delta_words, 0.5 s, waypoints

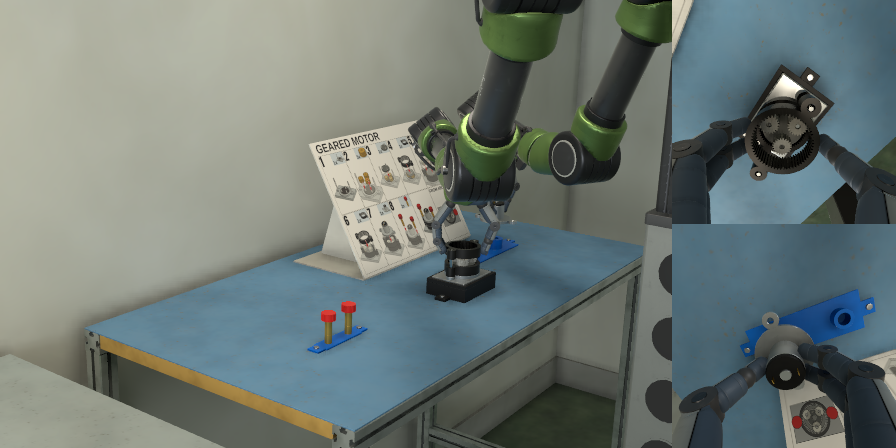R 371 547 2112, 0 100 0, -80 0 -60, 28, tips 0 -23 145, 12 22 146, -12 22 147. L 260 553 1825, 0 100 0, 99 0 -15, 63, tips 0 40 145, 12 -40 147, -12 -40 147. Base. Camera 646, 0 27 96, 100 -1 0

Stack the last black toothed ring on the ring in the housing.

R up 1 close 15t500512496i500490497m500491498 L right 1 down 14 tipaway 0 close 15t500488498i500512499m500510499 B500500500
